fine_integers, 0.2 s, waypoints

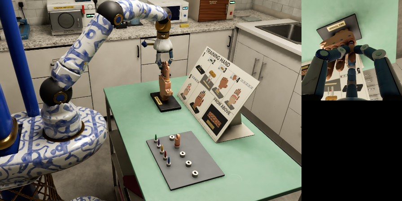R 561 253 183, 2 2 -100, 77 64 3, 10, tips 0 -13 146, 12 7 146, -11 7 146. Base. Camera 133 -892 715, 26 82 -52, 95 -30 1
56115,25273,18270,13253,28348,423,1040,0,-1300,14605,1158,664,14589,-1139,677,14595,0,0,0

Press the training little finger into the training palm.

56158,25179,17849,13257,28348,423,0,0,-549,14230,208,110,14048,-190,118,14053,-9,1,-1
